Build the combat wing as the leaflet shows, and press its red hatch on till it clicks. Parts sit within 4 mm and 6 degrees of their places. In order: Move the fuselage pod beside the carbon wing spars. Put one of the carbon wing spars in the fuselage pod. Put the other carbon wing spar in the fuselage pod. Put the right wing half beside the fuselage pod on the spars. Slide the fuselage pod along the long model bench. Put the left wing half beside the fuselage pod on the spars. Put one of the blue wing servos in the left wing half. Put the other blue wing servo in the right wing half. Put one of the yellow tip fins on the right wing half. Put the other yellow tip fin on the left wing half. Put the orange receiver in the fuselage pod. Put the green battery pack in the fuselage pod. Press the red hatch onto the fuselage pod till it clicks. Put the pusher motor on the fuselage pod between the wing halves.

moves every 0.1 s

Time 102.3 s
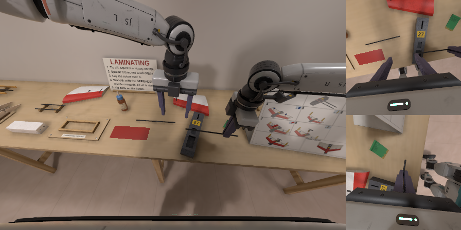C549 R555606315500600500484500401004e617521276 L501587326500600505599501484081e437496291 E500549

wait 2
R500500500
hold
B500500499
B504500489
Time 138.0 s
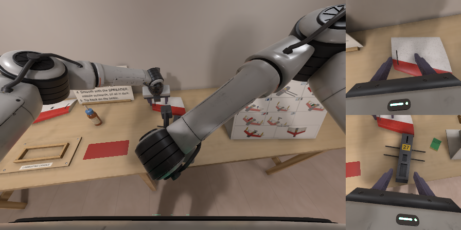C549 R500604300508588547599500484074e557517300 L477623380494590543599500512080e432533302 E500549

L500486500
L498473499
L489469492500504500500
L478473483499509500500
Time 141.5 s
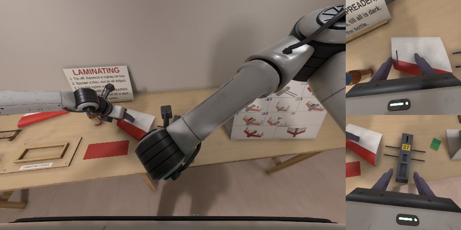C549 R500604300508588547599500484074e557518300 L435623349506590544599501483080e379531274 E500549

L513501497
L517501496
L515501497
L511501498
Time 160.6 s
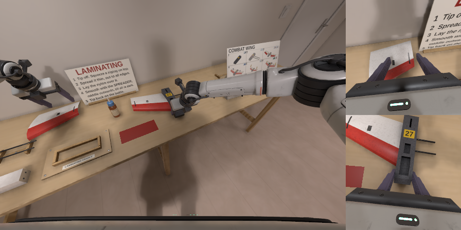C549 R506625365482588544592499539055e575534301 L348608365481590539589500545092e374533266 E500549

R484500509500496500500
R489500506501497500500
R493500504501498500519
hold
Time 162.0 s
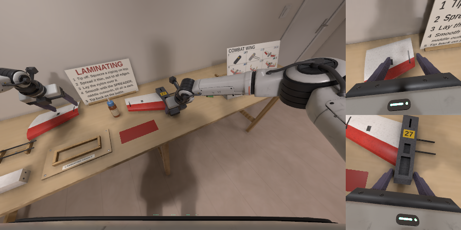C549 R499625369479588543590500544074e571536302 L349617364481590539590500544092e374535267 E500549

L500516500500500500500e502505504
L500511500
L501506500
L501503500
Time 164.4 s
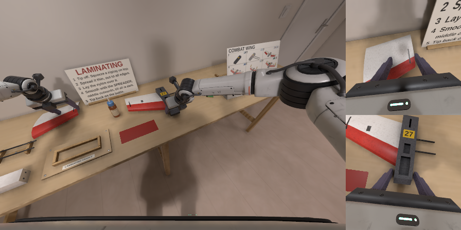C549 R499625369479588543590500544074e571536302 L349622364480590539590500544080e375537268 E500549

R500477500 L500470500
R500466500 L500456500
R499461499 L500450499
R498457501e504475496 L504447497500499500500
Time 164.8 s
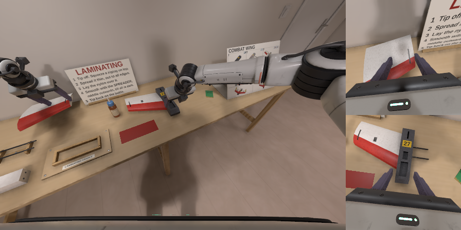C549 R498609369479588543590500545074e573528301 L349602364480590539590500544080e373531264 E500549

R499457501e502476496 L510451491500498500500
R499457501e502479496 L522468480500495500500
R498460500499499500500e501482496 L534485471499493500500
R498468500 L539496466499492500500
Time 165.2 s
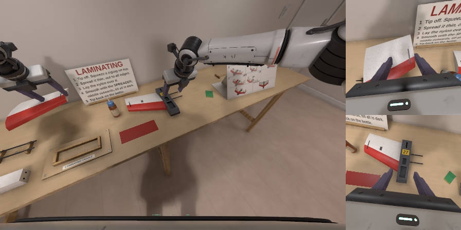C549 R498591369478588543589500545074e574519300 L361590354477590537586500552080e369526256 E500549

R499478501 L541500464500491499500
R500488501 L542502464500491499500
R500495500 L542501464499492500500
L542502464499492500500
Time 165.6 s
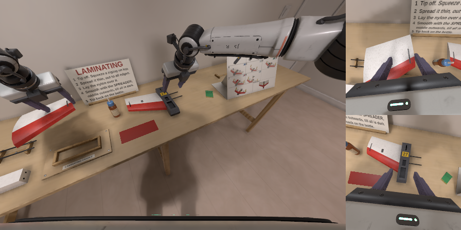C549 R498586369478588542589500545074e574516299 L379590339472590535578500562080e366527248 E500549

L542501464499491499500e499496496
L542502464499491499500
L541505465499492499500
L533520471499493499500
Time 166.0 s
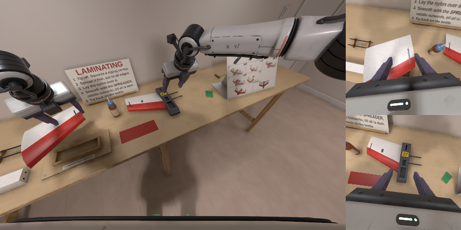C549 R498586369478588542589500545074e574516299 L396591324468589531570500572080e366526248 E500549

L524533479499495499500
L513535489
L505527496499499499500
L501516499
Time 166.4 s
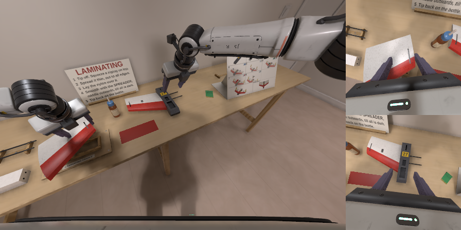C549 R498586369479588542589500545074e574516299 L401604319468590529567500575080e367528251 E500549

L500507500
hold
hold
hold
B496500497
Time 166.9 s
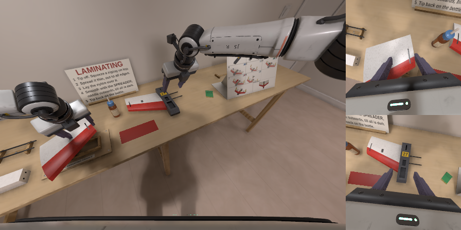C549 R498586369479588542589500545074e574516299 L401605320468590529567500574080e367529252 E500549

B484500488
B469501476
L501498498 B456501466
R501498498 B448502460
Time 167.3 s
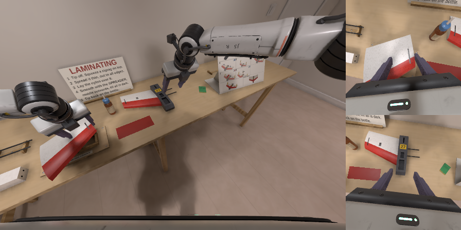C549 R498586369479588542589500545074e574516299 L401605320468590529567500574080e367528252 E500549

L501500500 B445502458
B449502461
L500500500 B460501468
B474501479
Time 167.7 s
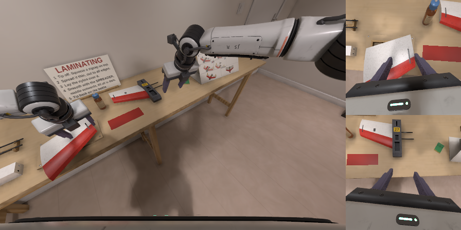C548 R498586370478588543589500545074e574516300 L401605320468590529567500574080e367529253 E500549

L499501502 B490500491
R498502502 L498501501 B500500498
B504500498
B503500494
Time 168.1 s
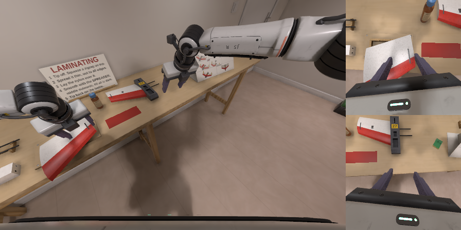C549 R498586369479588543589500545074e574516299 L401605319468590529567500574080e367529251 E500549

B503500490
B503500488
B504500487
B504500486
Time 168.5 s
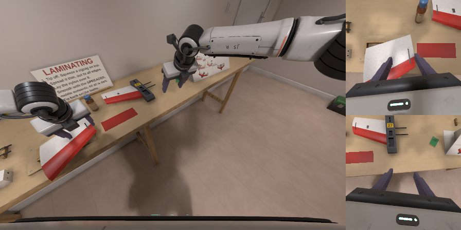C549 R498586369479588542589500545074e574516299 L401605320468590529567500574080e367529252 E500549

B505500484
B505500483
B505500483
B505500484
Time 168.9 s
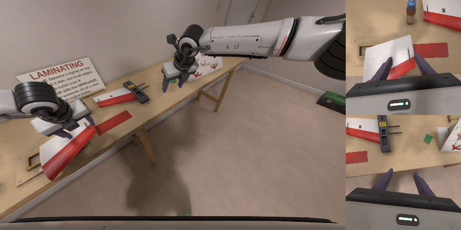C549 R498586369478588542589500545074e574516299 L401605320468590529567500574080e367529252 E500549

B505500485
B505500486
B504500488
B503500490
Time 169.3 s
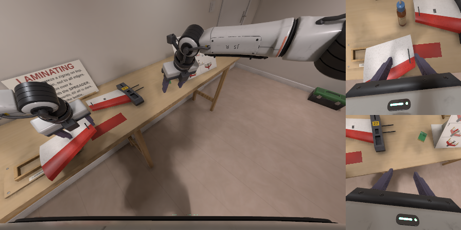C549 R498586369478588542589500545074e574516299 L401605320468590529567500574080e367529252 E500549

B502500493
B502500495
hold
B503500492
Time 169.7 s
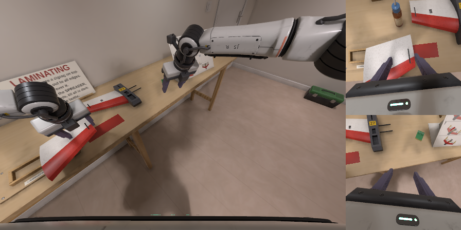C549 R498586369478588542589500545074e574516299 L401605320468590529567500574080e367529252 E500549

B507500476
R502500501 L501500501 B513499458
L502500502 B518499446
R502501501 L502500502 B520499442
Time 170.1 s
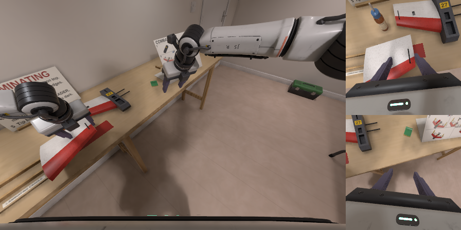C549 R498586370479588543589500545074e574516299 L401605320468590529567500574080e367529252 E500549

B518499446
B513499458
B508500475
L499500498 B505500493
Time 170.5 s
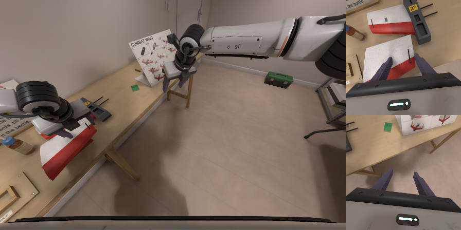C549 R498586369478588542589500545074e574516299 L401605320468590529567500575080e367528252 E500549

R497499499 L498500498 B509500505
R498500500 B520500511
B533501514
B544501518
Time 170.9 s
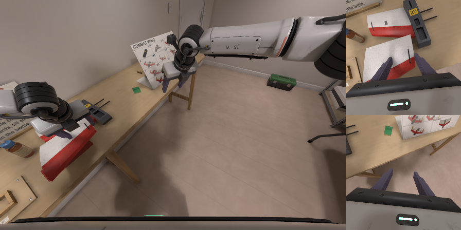C549 R498586370478588543589500545074e574516300 L401605320468590529567500574080e367529252 E500549

B552501521
R499500500 L499501500 B558501524
B562501525
B564501526
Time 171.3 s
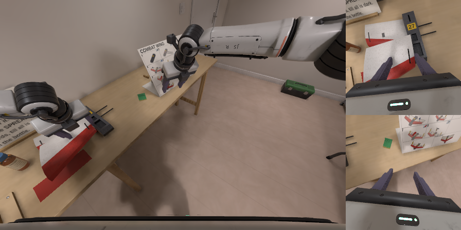C549 R497586369479588543589500545074e574516299 L401605320468590529567500574080e367529252 E500549

B564502526
B561502526
B555501524
B548501520
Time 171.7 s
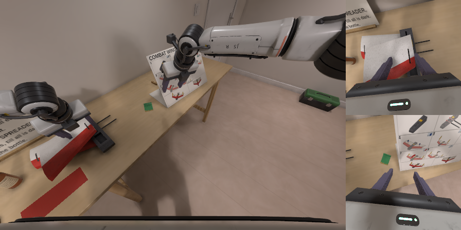C549 R498586369479588542589500545074e574516298 L401606319468590529567500574080e367529251 E500549

B540501516
B529500512
B517500508
R501499498 L501498499
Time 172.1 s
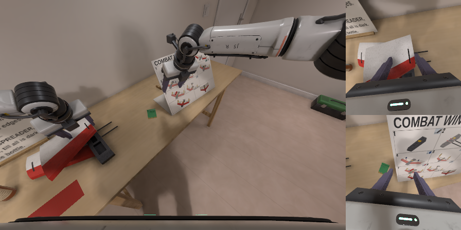C549 R497587369479588542589500545074e574516298 L401606319468590529567500574080e367529251 E500549

hold
hold
L500500500
hold
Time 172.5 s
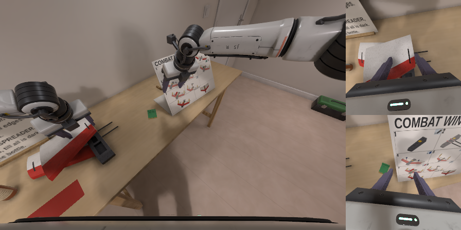C549 R498586369479588542589500545074e574516299 L401605320468590529567500574080e367529252 E500549

hold
L501500502
L508500511
L517500522
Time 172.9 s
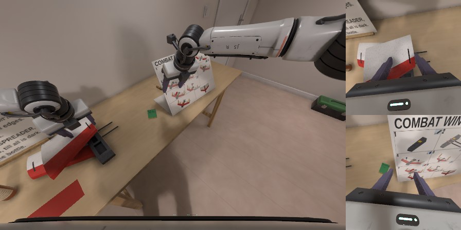C549 R498586369479588543589500545074e574516299 L402605322468590529567500574080e368528255 E500549

L524500533
L529500540
L532499543
L532499543
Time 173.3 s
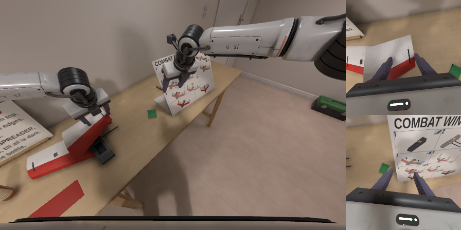C549 R498586369479588543589500545074e574516299 L414605338468590529566500575080e380525273 E500549

L532500543e536495536
L531500543
L531499543501501500500
L531500543
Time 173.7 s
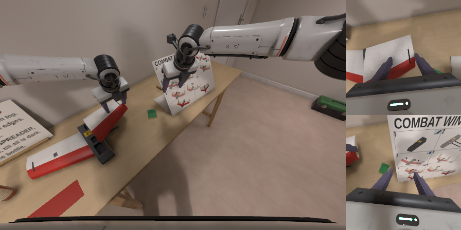C549 R498586369479588543589500545074e574516299 L428605357468590529567500574080e397524288 E500549

L531501543
L530504542
L526515536
L519524527501501500500
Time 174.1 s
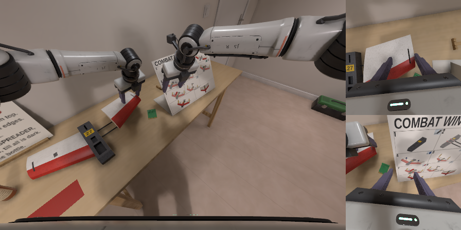C549 R498586369479588543589500545074e574516299 L441608375468590529567500574080e416530299 E500549

L509524515
L502518506
L498510501
L498504500
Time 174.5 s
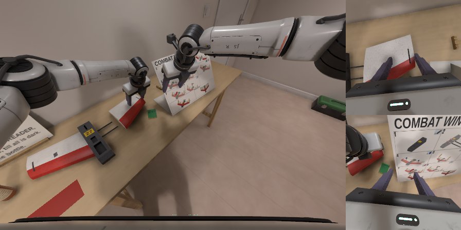C549 R498586369479588543589500545074e574516299 L444616379468590529567500574080e422535301 E500549

hold
hold
hold
hold
L500505500
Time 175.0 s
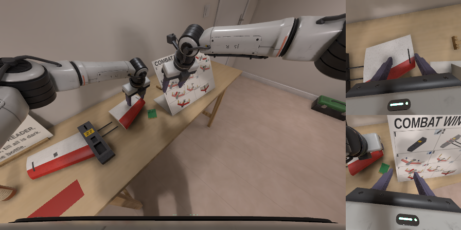C549 R498586369479588542589500545074e574516299 L443617379468590530567500574080e422535300 E500549

L500511500
L500514500
L500512500
L501507500
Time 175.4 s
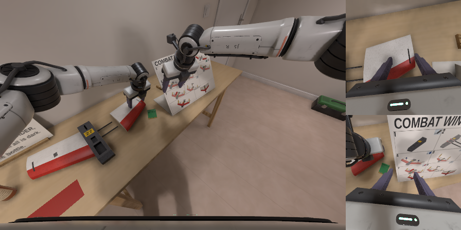C549 R498586369479588542589500545074e574516299 L443621379468590530567500574080e423538301 E500549

L500503500
L500501500
hold
hold
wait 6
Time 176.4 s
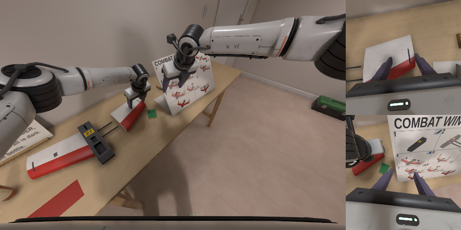C549 R498586369479588543589500545074e574516299 L443622379468590530567500574080e423538301 E500549

L495501492
L491501485
L492501488
L496501494
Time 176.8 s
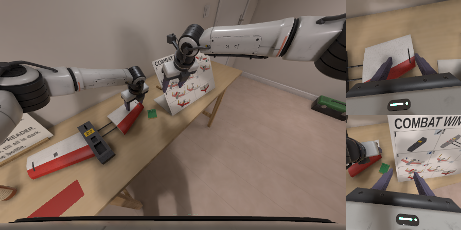C549 R498586369478588543589500545074e574516299 L441622374468590530568499574080e418537299 E500549

L498500498500500500500
L498500499
L498500499
L498500500
